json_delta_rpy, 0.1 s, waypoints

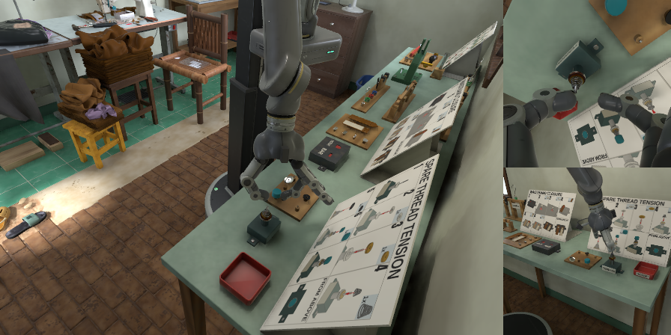R 492 -396 108, 25 -13 -96, 50 87 1, 26, tips 0 -26 158, 30 123 159, 0 24 160, -30 122 159. Camera 825 -748 603, -59 48 -65, 58 81 8

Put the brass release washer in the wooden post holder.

{"arm": {"position": {"x": 0.8, "y": -17.0, "z": -30.8}, "rotation": {"roll": -0.6, "pitch": -0.2, "yaw": -3.6}, "thumb": {"thumb_x": 0.0, "thumb_y": -0.7, "thumb_z": 0.1}, "index": {"index_x": 0.0, "index_y": 2.6, "index_z": -2.6}, "middle": {"middle_x": 0.0, "middle_y": -0.5, "middle_z": 0.8}, "ring": {"ring_x": 0.0, "ring_y": 3.3, "ring_z": -3.2}}}
